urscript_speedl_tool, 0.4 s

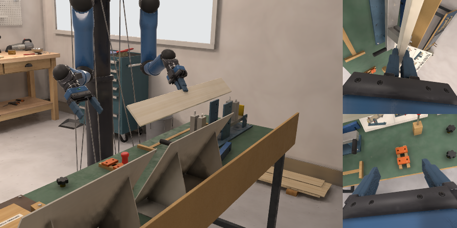R -320 426 1442, 62 64 -45, -59 0 -81, 94. L 72 382 1716, 37 65 -67, 56 -73 -40, 11. Base. Camera 634, 1 28 96, 100 -3 0

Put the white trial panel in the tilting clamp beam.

speedl(in_tool([0.000, 0.000, 0.000, 0.00, 0.00, 0.00]), a=5) # right
rq_move(0) # right
speedl(in_tool([-0.016, 0.187, 0.090, 0.85, -0.01, -0.31]), a=5) # left
rq_move(255) # left
set_base([0.000, 0.000, 0.000])
